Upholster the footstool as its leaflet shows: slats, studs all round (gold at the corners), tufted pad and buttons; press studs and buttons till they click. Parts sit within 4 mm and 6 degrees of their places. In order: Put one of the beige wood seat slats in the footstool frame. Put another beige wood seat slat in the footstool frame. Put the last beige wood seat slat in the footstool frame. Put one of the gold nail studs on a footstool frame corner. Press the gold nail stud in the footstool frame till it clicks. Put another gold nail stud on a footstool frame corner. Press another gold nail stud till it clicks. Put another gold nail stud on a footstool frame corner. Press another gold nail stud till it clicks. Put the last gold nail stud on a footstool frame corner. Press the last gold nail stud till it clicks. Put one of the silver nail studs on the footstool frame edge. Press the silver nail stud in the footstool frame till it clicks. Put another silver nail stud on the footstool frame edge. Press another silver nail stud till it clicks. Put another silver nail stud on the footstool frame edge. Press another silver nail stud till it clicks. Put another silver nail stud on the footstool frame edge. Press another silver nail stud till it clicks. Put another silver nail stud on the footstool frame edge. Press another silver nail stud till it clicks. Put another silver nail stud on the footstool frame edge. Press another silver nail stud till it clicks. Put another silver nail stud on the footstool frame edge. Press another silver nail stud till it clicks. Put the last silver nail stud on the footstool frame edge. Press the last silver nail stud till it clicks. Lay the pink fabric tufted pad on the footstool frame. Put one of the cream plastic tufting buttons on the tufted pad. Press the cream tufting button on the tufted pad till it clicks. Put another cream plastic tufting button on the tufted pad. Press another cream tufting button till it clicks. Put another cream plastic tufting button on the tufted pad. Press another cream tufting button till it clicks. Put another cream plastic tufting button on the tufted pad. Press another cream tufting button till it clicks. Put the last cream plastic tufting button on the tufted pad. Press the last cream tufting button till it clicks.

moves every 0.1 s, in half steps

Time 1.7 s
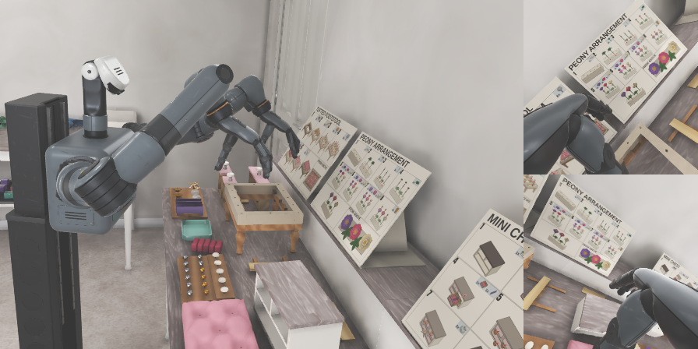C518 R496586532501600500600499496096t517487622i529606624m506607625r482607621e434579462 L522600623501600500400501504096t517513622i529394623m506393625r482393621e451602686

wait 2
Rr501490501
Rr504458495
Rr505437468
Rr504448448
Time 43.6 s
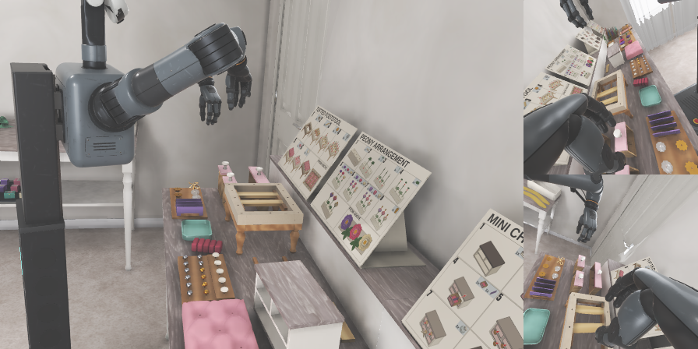C518 R485564625500600500529500596042t517517624i526576625m506576625r487540567e479516511 L454599722495600500443497582042t517483623i526424625m506424624r487459566e370574707

hold
hold
L498498501
hold
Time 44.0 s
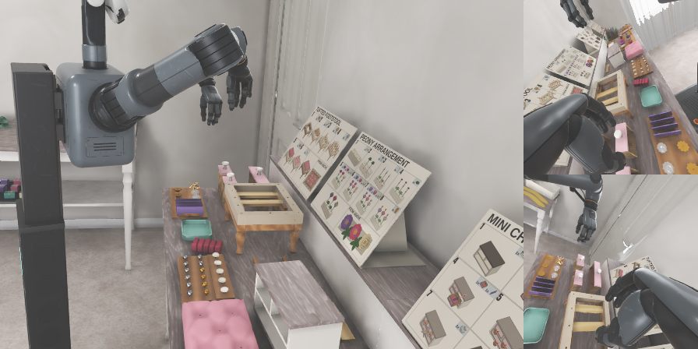C518 R486564625500600500530500595042t517517624i526576625m506576625r487540567e478516510 L455599722495600500443497582042t517483623i526424625m506424624r487459566e370574707

hold
R500500500
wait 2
R509506486497498499500t500499500i500501500m500501500 L499486498500498500500
R518516470495494498500 L503474496500494500500
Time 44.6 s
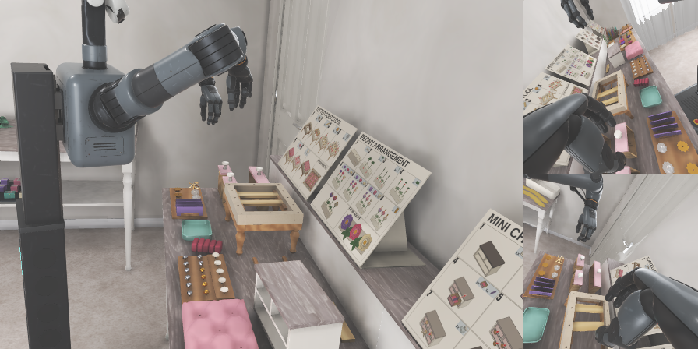C518 R486564624500600499529501596042t517517624i526576625m506576625r487540567e478516510 L455598722495600500442497582042t517483623i526424625m506424624r487459566e370573707

R529526448493490495500 L507484487499486498500
R540534429489488492500 L511506478501476497500
R546540419487486493500 L514520475501470497500
R547542418486486494500 L515524474501468497500
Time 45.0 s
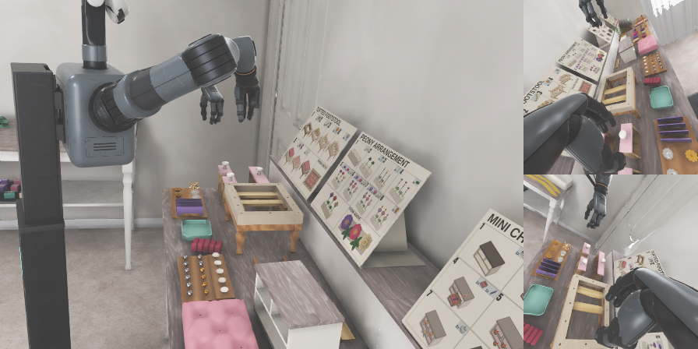C518 R493570612505600493523506597044t517517624i526577625m506577625r487540567e476522501 L457598719496600500432497574042t517483623i526424625m506424624r487459566e366574707

R547544418485486492500 L516528475501466497500
R549542417485484492500 L515530476501466497500
R548544416485484492500 L514530475501466497500
R548544416485486492500 L515526474501468497500
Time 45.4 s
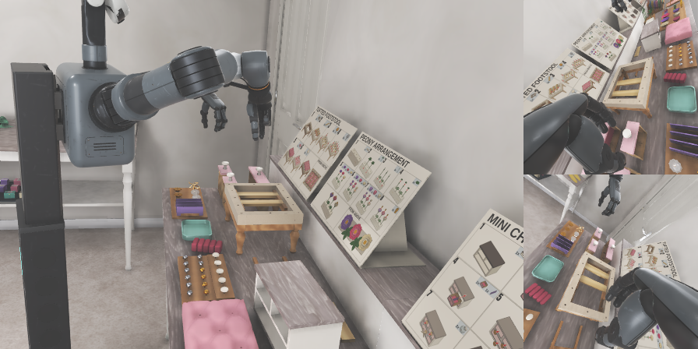C518 R504579594511598484512515598044t517517624i526577625m506577625r487540567e471527491 L460604713497600500416498554042t517483623i526424625m506424624r487459566e359576706

R549544417485486492500 L514524475500470496500
R551544417485484492500 L513524477501472497500
R549542417485484492500 L509518484501480497500
R547542418486486491500 L506510490501488497500
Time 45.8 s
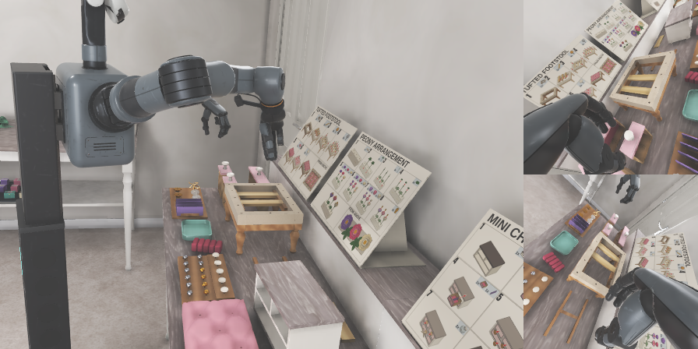C518 R517590573520594474501527596044t517517624i526577625m506577625r487540567e466531485 L464609708500600500406500534042t517483623i526424625m506424624r487459566e356577705

R547544418486486491500 L502504495500494500500
R548544416485484492500 L501502497500498500500
R550544415485484492500
R549544417485486492500
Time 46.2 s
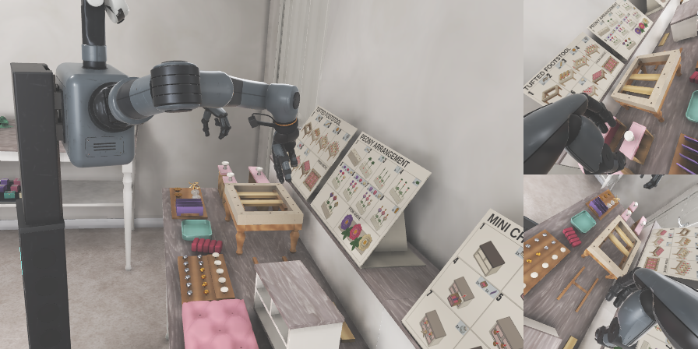C518 R528600555529590467492537593044t517517624i526577625m506577625r487540567e462533482 L464610707500600500405500531042t517483623i526424625m506424624r487459566e355577705

R547542418486486491500
R547542418486484491500
R548544416485484492500
R548544416485486492500
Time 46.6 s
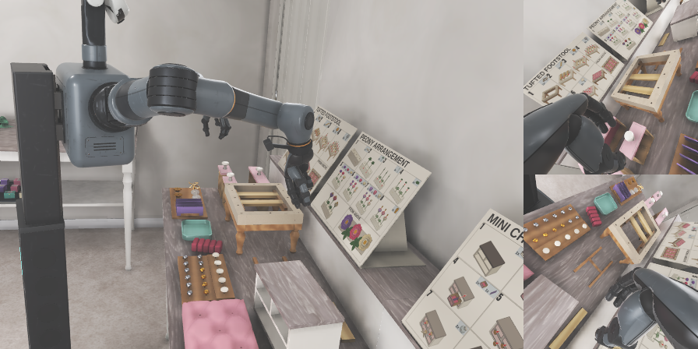C518 R539609537538584462484547587044t517517624i526577625m506577625r487540567e461535481 L464610707500600500405500531042t517483623i526424625m506424624r487459566e355577704

R548544416486486491500
R548544416486484491500
R548544416484484491500
R547544418485486490500e514502509
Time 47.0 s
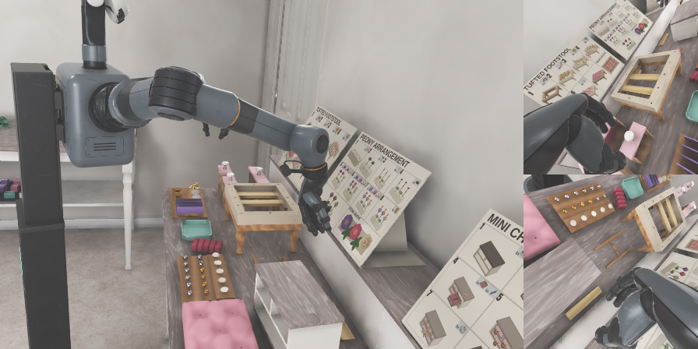C518 R550618518548577458478557579044t517517624i526577625m506577625r487540567e463536481 L464610707500600500405500531042t517483623i526424625m506424624r487459566e355577704

R548544416486486491500
R549540417486484491500
R546546417485484492500
R546548424486486491500
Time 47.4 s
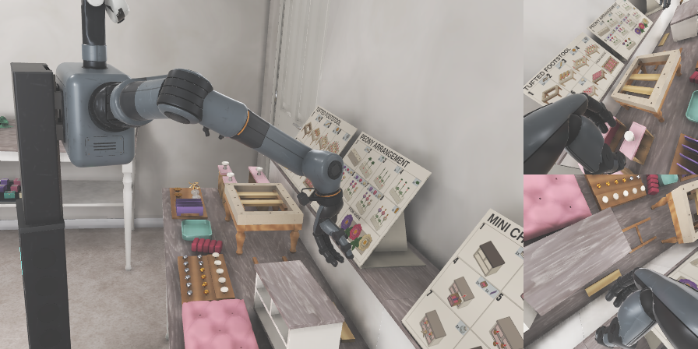C518 R561628500557570456473566570044t517517624i526577625m506577625r487540567e467538484 L464610707500600500405500531042t517483623i526424625m506424624r487459566e355577704

R541556440490490494500
R532562463494494497500
R523554483496496497500e535520527
R512540496
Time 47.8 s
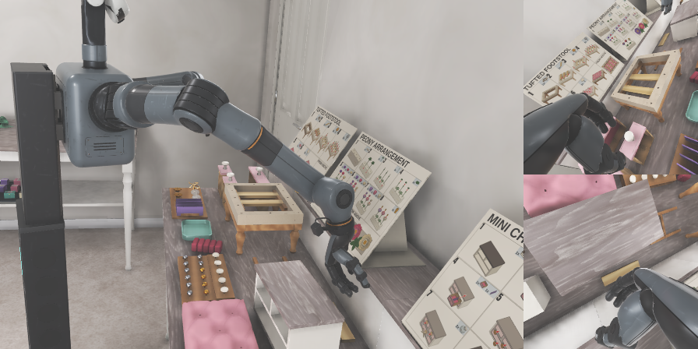C518 R569640491561565456471571564044t517517624i526577625m506577625r487540567e475543489 L464610707500600500405500531042t517483623i526424625m506424624r487459566e355577704

R505520502
hold
hold
hold
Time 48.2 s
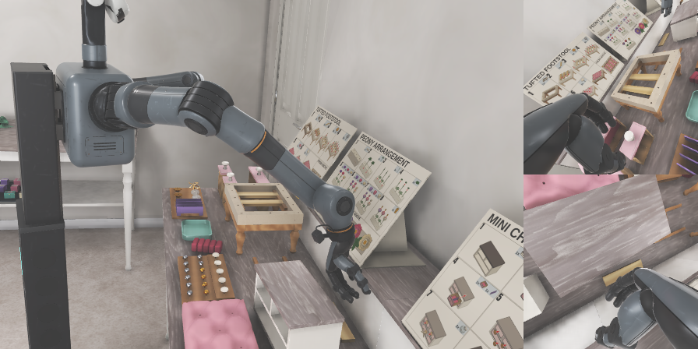C518 R569643491562565456471571564044t517517624i526577625m506577625r487540567e476544491 L464610707500600500405500531042t517483623i526424625m506424624r487459566e355577704

R507516505501498497500
R515534508501498493500
R518550509502498492500
R518556504503498494500
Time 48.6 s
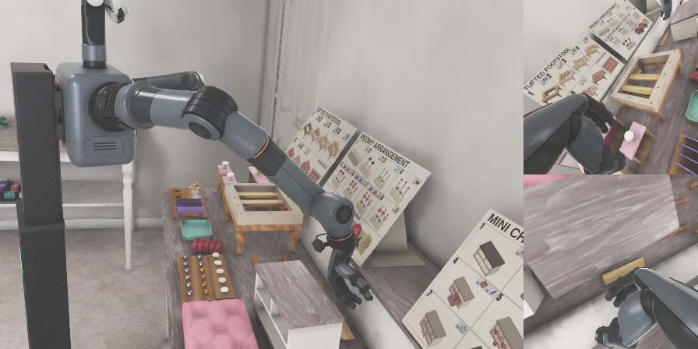C518 R572649492565563457473571565044t517517624i526577625m506577625r487540567e479548493 L464610707500600500405500531042t517483623i526424625m506424624r487459566e355577704

R515560503503498496500
R513560502501498497500
R511560503e523544531
R508560502
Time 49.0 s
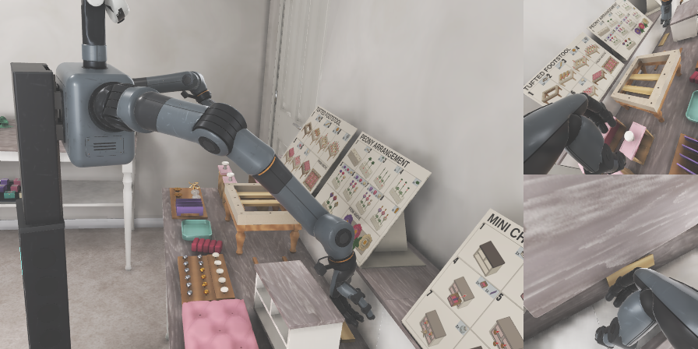C518 R575662493566562458474571565044t517517624i526577625m506577625r487540567e484557499 L464610707500600500405500531042t517483623i526424625m506424624r487459566e355577704

R511560503
R509558504
R505544518
R499526532498502501500
